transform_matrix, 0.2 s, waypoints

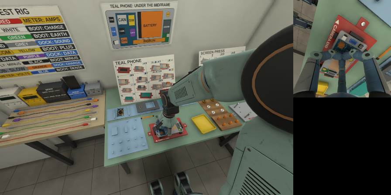R 329 16 829, -1 0 -100, 100 -1 -1, 1, tips 0 -8 133, 7 4 133, -8 4 133. Base. Head -14 46. Camera 62 190 1396, 68 -17 -72, -25 -97 0
matrix: 0.009 1.000 -0.007 0.329 1.000 -0.009 0.004 0.016 0.004 -0.007 -1.000 0.829; gripper: 0.001; thumb: 0.000 -0.008 0.133; index: 0.007 0.004 0.133; middle: -0.008 0.004 0.133
base: 0.000 0.000 0.000
head: -0.248 0.798

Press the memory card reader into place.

matrix: 0.009 1.000 -0.007 0.329 1.000 -0.009 0.004 0.016 0.004 -0.007 -1.000 0.825; gripper: 0.000; thumb: 0.000 -0.007 0.133; index: 0.005 0.003 0.132; middle: -0.006 0.003 0.132
